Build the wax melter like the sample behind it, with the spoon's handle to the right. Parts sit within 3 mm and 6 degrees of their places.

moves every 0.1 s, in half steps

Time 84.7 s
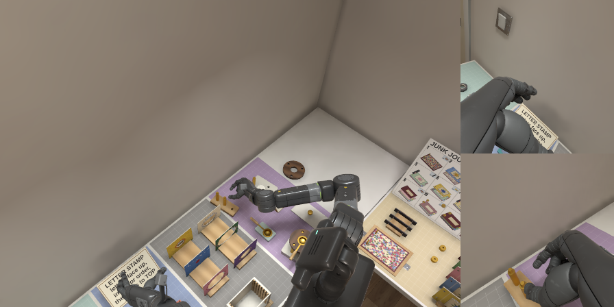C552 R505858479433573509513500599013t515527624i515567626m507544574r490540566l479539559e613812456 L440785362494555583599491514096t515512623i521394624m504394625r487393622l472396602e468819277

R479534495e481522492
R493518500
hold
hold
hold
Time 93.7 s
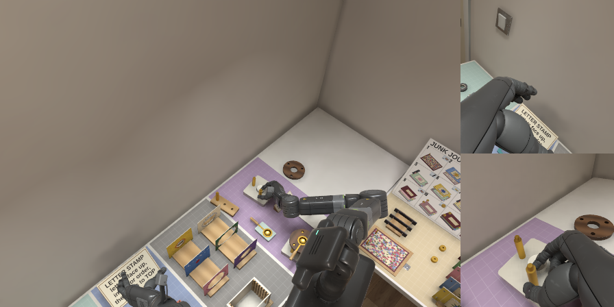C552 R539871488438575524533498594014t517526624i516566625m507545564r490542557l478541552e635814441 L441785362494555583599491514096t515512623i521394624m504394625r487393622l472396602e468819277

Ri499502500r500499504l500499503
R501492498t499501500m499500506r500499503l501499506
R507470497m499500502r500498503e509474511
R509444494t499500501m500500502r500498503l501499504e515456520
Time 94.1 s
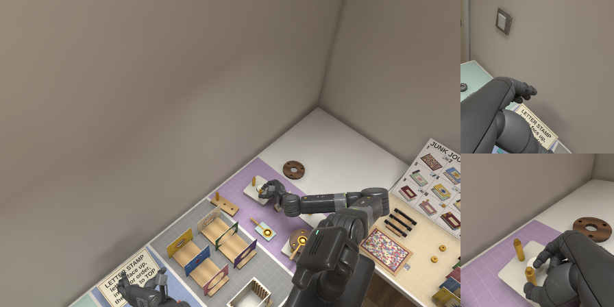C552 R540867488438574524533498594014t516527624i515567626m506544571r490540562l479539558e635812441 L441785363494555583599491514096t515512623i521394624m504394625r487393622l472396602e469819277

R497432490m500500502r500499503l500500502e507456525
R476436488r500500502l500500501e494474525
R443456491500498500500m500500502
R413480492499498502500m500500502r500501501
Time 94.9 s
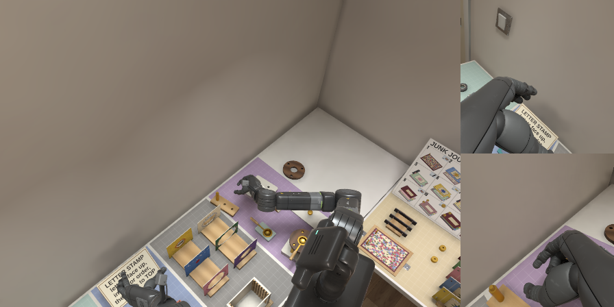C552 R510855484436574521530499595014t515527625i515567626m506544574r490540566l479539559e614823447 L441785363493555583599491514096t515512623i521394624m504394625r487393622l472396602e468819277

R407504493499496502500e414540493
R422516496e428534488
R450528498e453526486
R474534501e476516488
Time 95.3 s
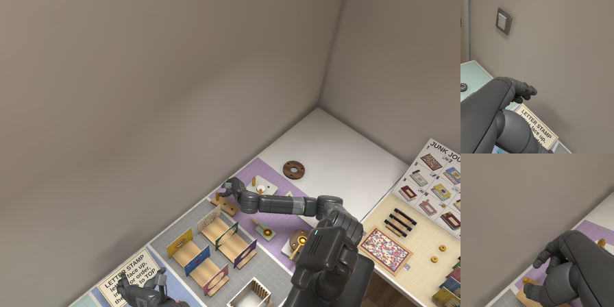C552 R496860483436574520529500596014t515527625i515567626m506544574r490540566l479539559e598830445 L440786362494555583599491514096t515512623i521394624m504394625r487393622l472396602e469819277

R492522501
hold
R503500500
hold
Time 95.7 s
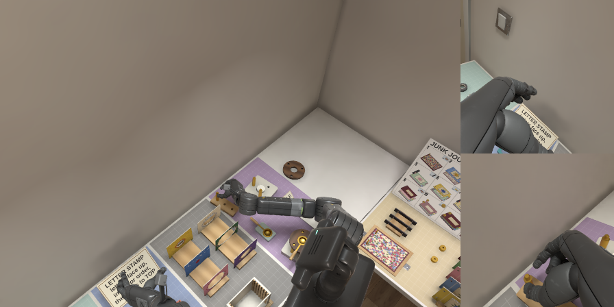C552 R495862484435574520529500596014t515527625i515567626m506544574r490540566l479539559e597831444 L440785362494555583599491514096t515512623i521394624m504394625r487393622l472396602e469819277

R502502501
R495518504500500503500
R488538506
R487542505
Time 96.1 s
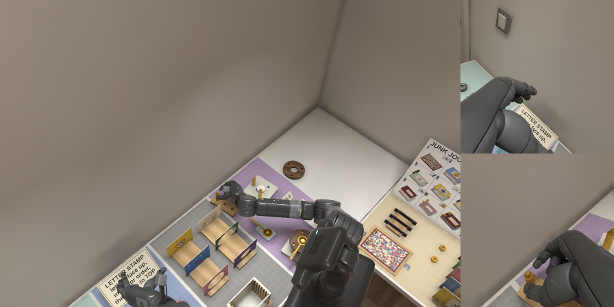C552 R493867485435573520529500596014t515527625i515567626m506544574r490540566l479539559e596833442 L440785362494555583599491514096t515512623i521394624m504394625r487393622l472396602e469819277

R488534504t500505500i500496500
R493520503t500507500i500494500
R498510499i500494500
Rt500507500i500494500
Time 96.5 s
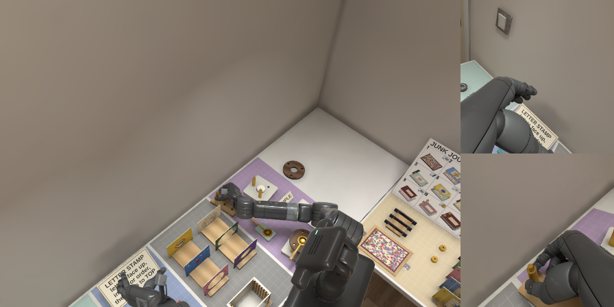C552 R492872485434573520529500596005t515533625i516562626m506544574r490540566l479539559e594834440 L440785362494555583599491514096t515512623i521394624m504394625r487393622l472396602e469819277

R501500498t500506500i501494500
Rt499503499i500497499
Rt500507497i501493497m500500499
Rt501512496i502489496m500500497r500500497l500500497
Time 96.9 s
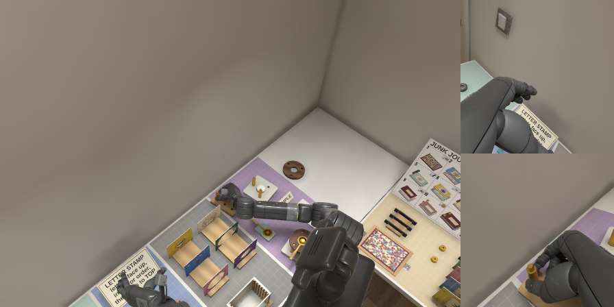C552 R492872485434573520529500596003t515534625i516560625m506544574r490540566l479539559e594834440 L440785362494555583599491514096t515512623i521394624m504394625r487393622l472396602e469819277

Rt501515495i502486495l501500497
Rm500500497r500500497
Rm500500497r500500497l501501498
R503498500m500500497l501500498
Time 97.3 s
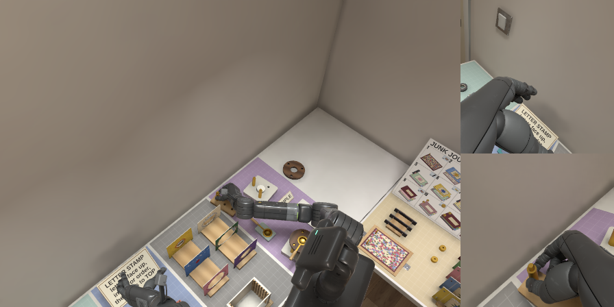C552 R492872485434573520529500596002t515535625i516559625m506544570r490540562l479540556e594834440 L440785362494555583599491514096t515512623i521394624m504394625r487393622l472396602e469819277

Rm500500497r500500497l500500498
Rm500500497r500500497l500500498
hold
Rm500500497r500501497l500501498
hold
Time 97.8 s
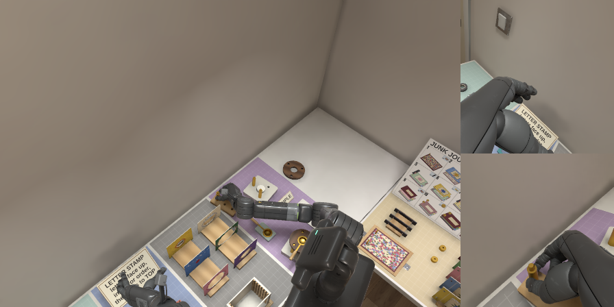C552 R492872485434573520529500596002t515535625i516559625m507544566r491541558l479540553e594834440 L440785362494555583599491514096t515512623i521394624m504394625r487393622l472396602e469819277

R503482500
R504454501m500501498r499501499l500501499e509486519
R521432505500502500500e522476528
R550426513500504500500e544468529
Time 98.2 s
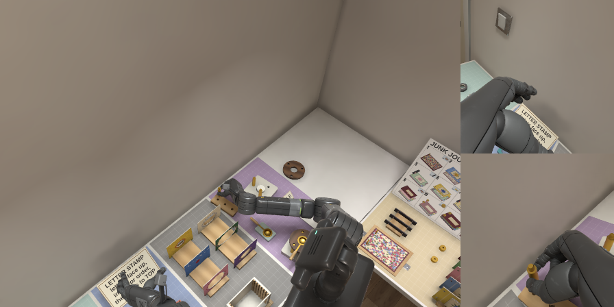C552 R495862486435573521530500595002t514535625i516560625m507545563r490542557l478541552e596832444 L440785363494555583599491514096t515512623i521394624m504394625r487393622l472396602e468819277

R575428519500508500500t503513496m500500499r500502499e565460526
R588434521500508500500
R596446524501510498500
R600462525500510497500
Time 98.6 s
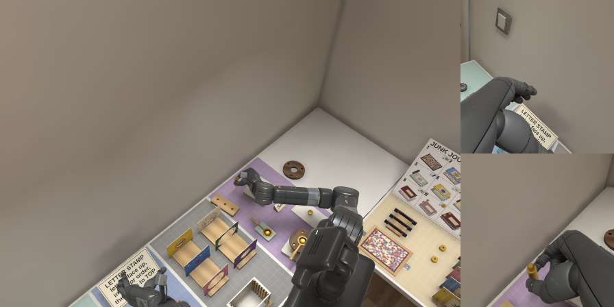C552 R514850491437573525536499593002t515535625i516559625m507545563r490543556l478542551e612822449 L441785363494555583599491514096t515512623i521394624m504394625r487393622l472396602e469819277

R602482526500512497500e586434510
R602504526501512498500
R600524525501510498500
R597540525501510498500
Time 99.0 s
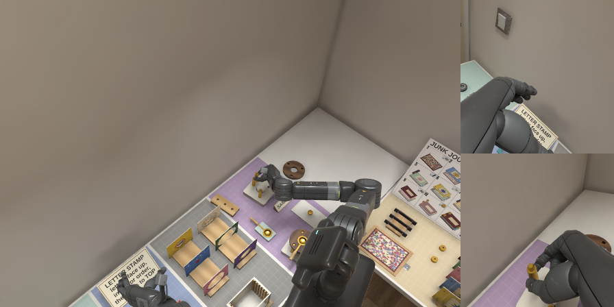C552 R536852497440574530543499590002t515535625i516559625m507545563r490543556l478542551e629809448 L441785363494555583599491514096t515512623i521394624m504394625r487393622l472396602e469819276

R587550523501510498500e551480473
R569556517500508497500e534498473
R542552510e516512477
R519546504501502498500e502520484
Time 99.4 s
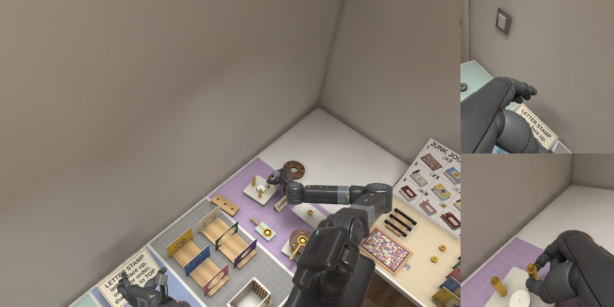C552 R549864501442575532547499588002t515535625i516559625m507545563r490543556l478542551e637808443 L441785363494555583599491514096t515512623i521394624m504394625r487393622l472396602e469819277

R503532500e494518491
R497514498
hold
hold
hold
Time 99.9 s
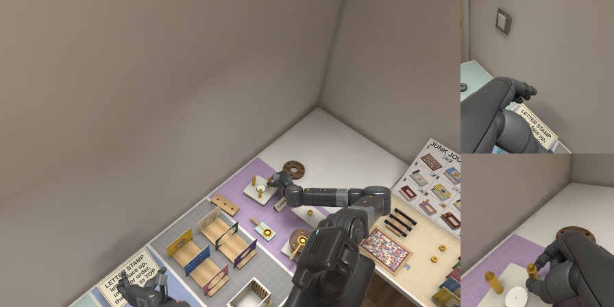C552 R549867501442575533547498588002t515535625i516559625m507545563r490543556l478542551e637810442 L441785363494555583599491514096t515512623i521394624m504394625r487393622l472396602e469819277

R500498500499502502500
R500500500499502504500
R500502500498502506500
R501502498500500503500
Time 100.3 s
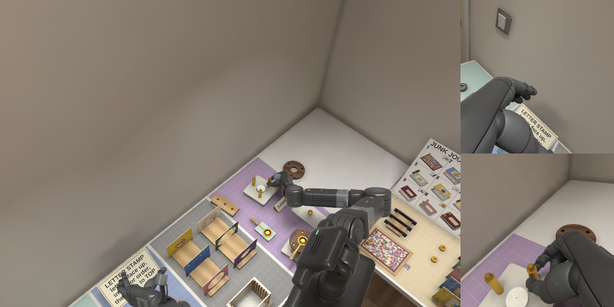C552 R549868501440573533549500587002t515535625i516559625m507545563r490543556l478542551e637811441 L441785363494555583599491514096t515512623i521394624m504394625r487393622l472396602e469819277

R500502497
R498502499
R498504499
R498506499
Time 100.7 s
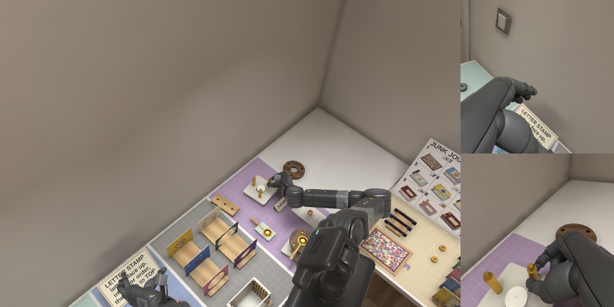C552 R549869501440573533548500588002t515535625i516559625m507545563r490543556l478542551e637812440 L441785363494555583599491514096t515512623i521394624m504394625r487393622l472396602e469819277

R498506499
R498506499
R498504499
hold
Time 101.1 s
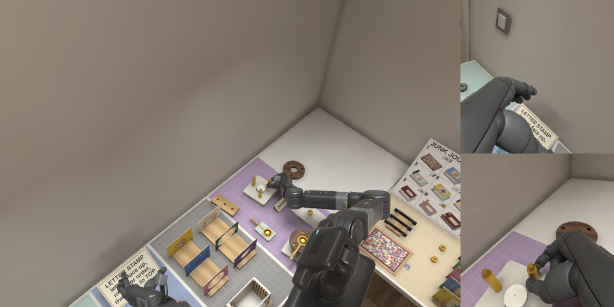C552 R549870501440573533548500588002t515535625i516559625m507545563r490543556l478542551e636813440 L441785363494555583599491514096t515512623i521394624m504394625r487393622l472396602e469819277

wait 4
R498498499
hold
hold
R498500499t501507498i501493498
Rt499500500i500499500
Rt500499500i500501500
Rt500498500i500502500
Rt500498500i500502500
Rt500497500i499503500
Rt500494500i499506500m500498503r500498504l500499502
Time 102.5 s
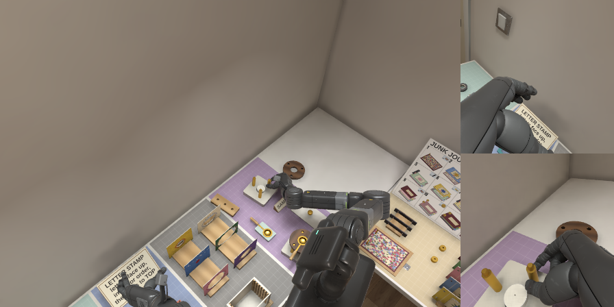C552 R549871501440573533548500588007t515532625i515563626m507545563r490543556l478542551e636813439 L441785363494555583599491514096t515512623i521394624m504394625r487393622l472396602e469819277

Ri500504500m500499504r500499503l501497503
Rm500499508r500498507l500498505
Rm500501505
Rm500500503r500500504l500500503
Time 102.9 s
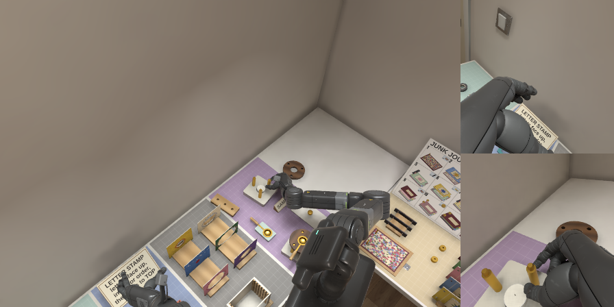C552 R549871501440573533548500588013t515527625i515567626m507544570r490541562l478539556e636813439 L441785363494555583599491514096t515512623i521394624m504394625r487393622l472396602e469819277

Rm499500502r500500502
R502482497m499500502r500500502l501500502
R510452493e519464511
R524436497500502500500t500496500i499504500m500500502r500500502l500500502e530444514
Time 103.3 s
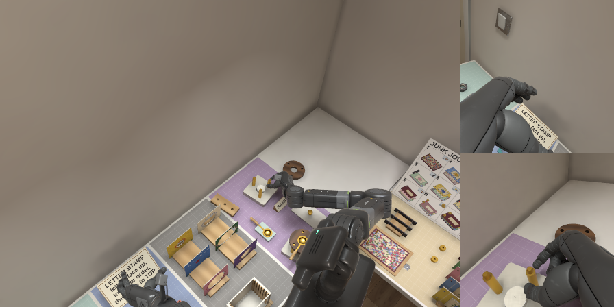C552 R550866501440573533548500588014t515526625i516567626m506544572r490541565l479539558e638810440 L441785363494555583599491514096t515512623i521394624m504394625r487393622l472396602e469819277

R540438509498504499500t500490500i499510500m500500502r500499501l500500501
R555460529498506499500t500490500i500510500m500500502e534470483
R570490550498508496500e530498468
R582512564498510496500m500500501e521500473
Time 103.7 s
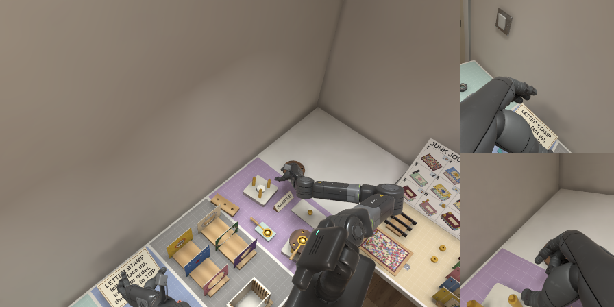C552 R561858507443574535552500586028t515517625i515577626m506544574r490540566l478539559e645803438 L441785362494555583599491514096t515512623i521394624m504394625r487393622l472396602e469819277

R585518567498512496500e516490487
R583520569498512496500e509502487
R583518569498512496500e505512486
R578522566498512496500e500504497
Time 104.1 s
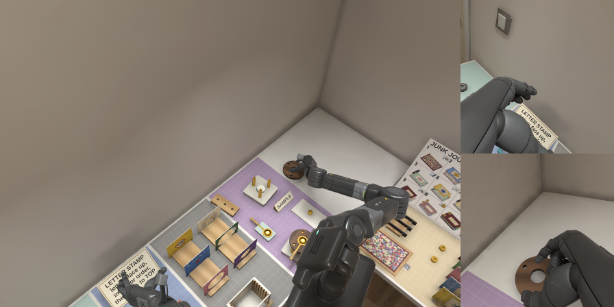C552 R580863522447576537559501581029t515516625i515577626m506544574r490540566l478539559e648803435 L441785363494555583599491514096t515512623i521394624m504394625r487393622l472396602e468819277

R566528559499510494500e490502510
R541534546501506496500e484506516
R510540527
R494534513
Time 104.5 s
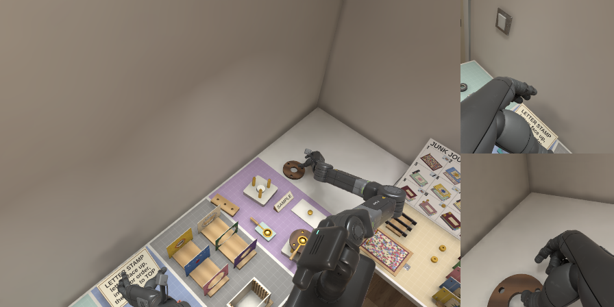C552 R589871532451578539562500578029t515516625i515578626m506544574r490540566l478539559e644805438 L441785363494555583599491514096t515512623i521394624m504394625r487393622l472396602e469819277

R493516503500502500500
hold
hold
hold
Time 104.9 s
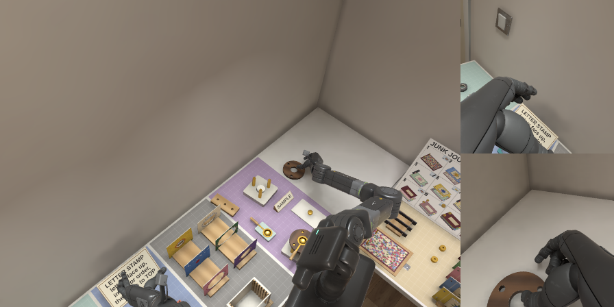C552 R589873532451578540563500578029t515516625i515578626m506544574r490540566l478539559e643807438 L441785362494555583599491514096t515512623i521394624m504394625r487393622l472396602e469819276

R491518506
R485536511
R485538511
R490528507t500505500i499496500
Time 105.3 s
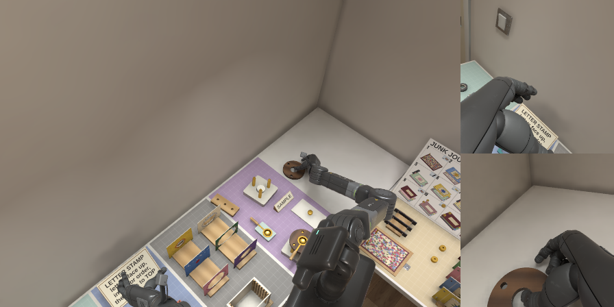C552 R587879534451578540563500578029t515516625i515578626m506544574r490540566l478539559e639811439 L441785363493555583599491514096t515512623i521394624m504394625r487393622l472396602e469819277

R493516503t500507500i499494500e487508508
R497506500i500494500e493500507
R497500500t500506500i500493500
R498500499t500505500i500493500
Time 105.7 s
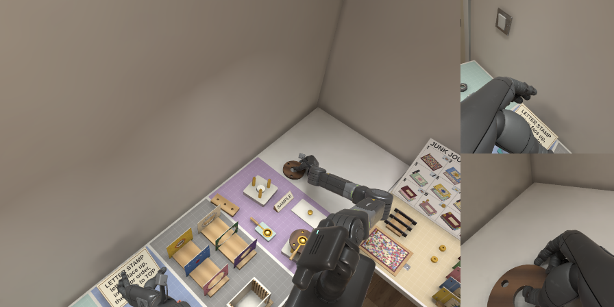C552 R586881535451578540563500578020t515523625i515571626m506544574r490540566l478539559e637813439 L441785362494555583599491514096t515512623i521394624m504394625r487393622l472396602e469819276

Rt500505499i500493499
hold
Rt500511497i502488497m500500498r500501498l500500499
Rt500518495i502483495m500500497r500500497l501500497
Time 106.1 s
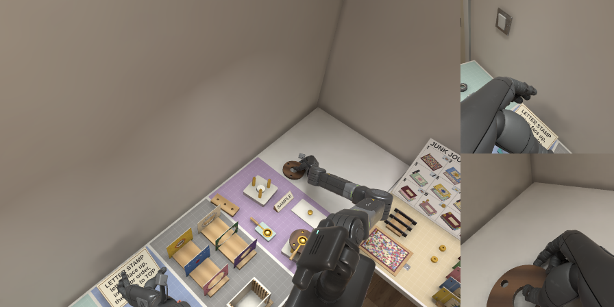C552 R586882535451578540563500578017t516524625i515568626m506544573r490540565l478539559e637813439 L441785363494555583599491514096t515512623i521394624m504394625r487393622l472396602e469819276

R498494499t501519495i503482495m500500497
R498468499t500513497i502488497m500500497r500500497
R493438495t500508498i501492498m500500497r500500497l501501498
R473424483500496500500m500500497l501501498
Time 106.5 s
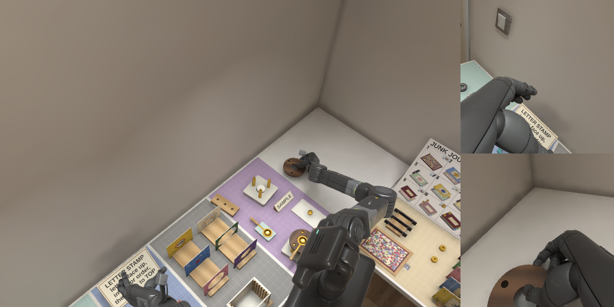C552 R585874534451578540563500578017t515524624i515568626m506544569r490540561l479540556e639809440 L441785363494555583599491514096t515512623i521394624m504394625r487393622l472396602e469819276

R453426469500490500500m500500497r500500497l500500498e521458508
R439430459500488500500t501511498i501490498m500500497l500500498e516462509
R432436454500486500500t501513497i501489497m500500497r500501497l500500498e509472509
R426440452500486500500t502514497i502487497m500500497l500501498e503480510
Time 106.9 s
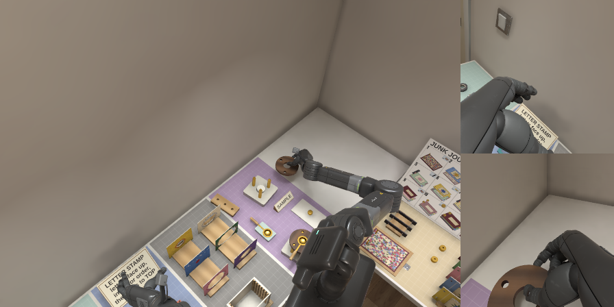C552 R572860525448578535555500583017t515524624i515568625m506544566r491541558l479540553e643801441 L441785362494555583599491514096t515512623i521394624m504394625r487393622l472396602e469819276

R423446450500486500500t502516496i502485496m500500497e497482515
R419454448500484500500t502518496i503484496m500501498r499501498l500501499e490488517
R419464445500484500500t502518495i503483495l500501499e485488521
R416474445500484500500m500501499r499501499e478488528
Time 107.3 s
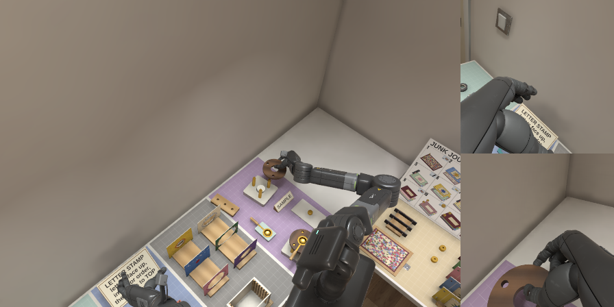C552 R555851514445578530546499589016t515525624i516568625m506545563r490542556l478541552e641799445 L441785363493555583599491514096t515512623i521394624m504394625r487393622l472396602e469819277

R418484446500484500500r500502499l500501499e472488532
R435508456500486500500t502515497i501485496
R459532471500490500500t501509498i500490498
R480544486i500491498
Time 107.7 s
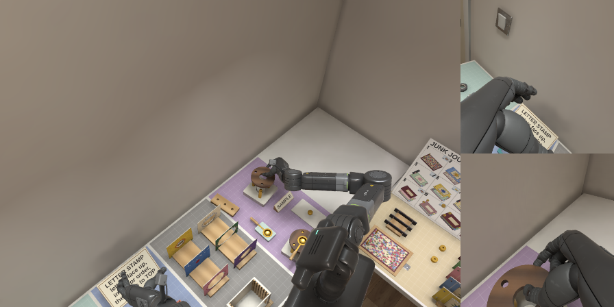C552 R543855506442578525538499592017t515524624i515568625m506545563r490543556l478542551e635799450 L441785363494555583599491514096t515512623i521394624m504394625r487393622l472396602e468819277

R492542494t501508498i501492498e491524496
R500526497
Rm500500501r500500501
Rl500500501
R498496499
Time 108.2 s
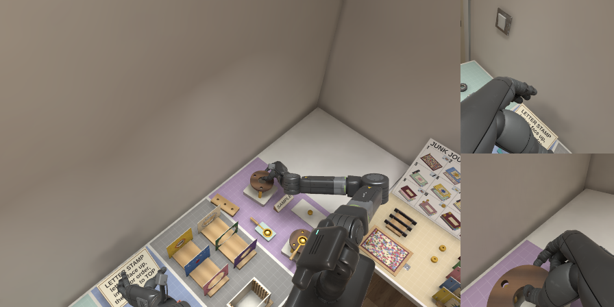C552 R543860506442578524538499592018t515524624i515568625m506545563r490543557l478542551e634802449 L441785363494555583599491514096t515512623i521394624m504394625r487393622l472396602e469819277

hold
R499500502497500500500
R499502502494498501500
R497502500
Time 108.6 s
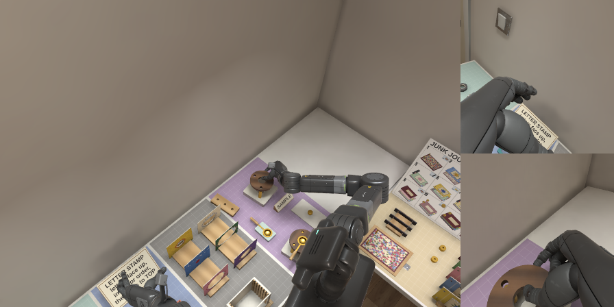C552 R543860506442578522537502593018t515524624i515568625m506545563r490543557l478542552e634802450 L441785363494555583599491514096t515512623i521394624m504394625r487393622l472396602e469819277

R498504499497500500500
hold
R498502499
R498504499
